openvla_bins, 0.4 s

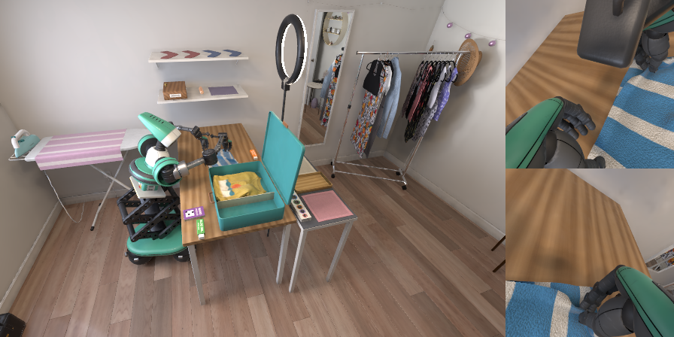R -245 -169 2121, -3 82 57, 19 -56 81, 0, tips 15 38 125, 21 54 126, 8 53 126, -13 47 122, -28 49 110. L -419 -177 2078, 2 89 46, -27 45 -85, 39, tips 15 -20 124, 21 -74 126, 4 -74 126, -13 -74 121, -28 -76 109. Base. Camera 1895, 2 -82 -58

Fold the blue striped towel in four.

127 124 125 128 128 128 0 128 128 128 128 128 128 128 128 128 128 128 128 128 128 128 127 130 126 128 128 128 104 128 128 128 128 128 128 128 128 128 128 128 128 128 128 128 128 128 128
